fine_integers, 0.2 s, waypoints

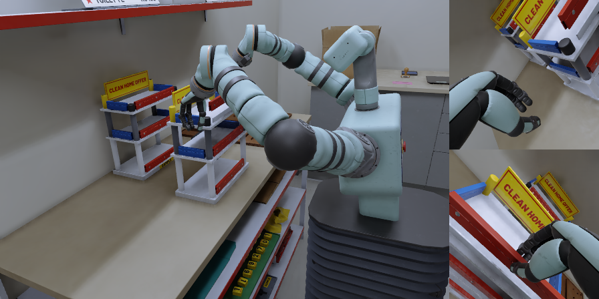R 489 50 1225, 2 -1 -100, 100 0 2, 6, tips 12 30 104, 18 48 105, 3 49 105. L 457 314 1203, 0 0 -100, -97 26 0, 18, tips 13 -24 104, 17 -55 105, 3 -54 105. Base. Camera 7 1041 1507, 41 -82 -40, -90 -43 -5
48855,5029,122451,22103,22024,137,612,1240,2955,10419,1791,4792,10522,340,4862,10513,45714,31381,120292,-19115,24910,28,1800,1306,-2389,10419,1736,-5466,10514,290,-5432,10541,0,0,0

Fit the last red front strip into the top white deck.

48731,5059,122017,22132,21915,134,0,1347,3730,10215,1748,4238,10329,353,4579,10400,45690,31369,120307,-19106,24901,42,1764,1316,-2373,10422,1734,-5472,10512,293,-5380,10534,-1,5,-1
